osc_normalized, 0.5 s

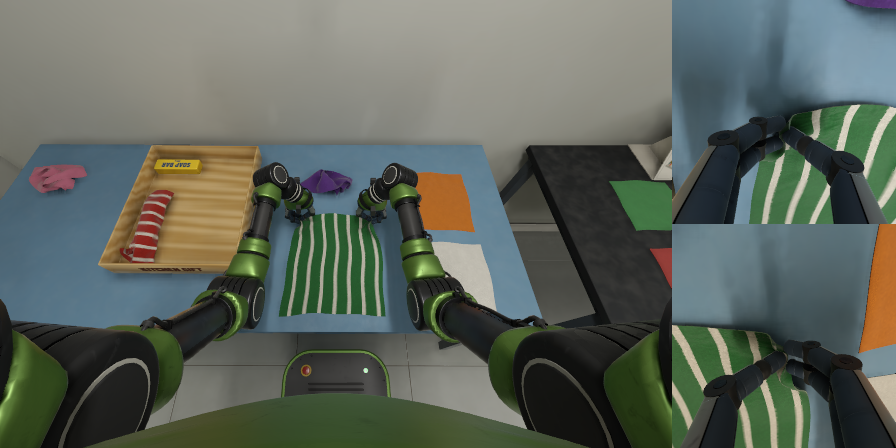R 597 -122 44, 4 -8 -100, -1 -100 8, 0, tips 0 -7 143, 12 8 145, -12 8 145. L 601 124 43, 3 8 -100, 5 -100 -7, 0, tips 0 7 143, 12 -7 145, -12 -7 145. Base. Head 0 60. Camera 101 0 880, 49 0 -87, 0 -100 0

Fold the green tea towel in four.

[-0.199, 0.007, 0.215, 0.014, -0.124, 0.002, 1.00, 0.000, 0.007, -0.003, 0.000, 0.000, 0.000, 0.000, 0.000, 0.000, -0.197, 0.004, 0.207, -0.022, -0.124, -0.015, 1.00, 0.000, -0.012, -0.001, 0.000, 0.007, 0.001, 0.000, 0.010, -0.001, 0.000, 0.000, 0.000, 0.000, 0.000]
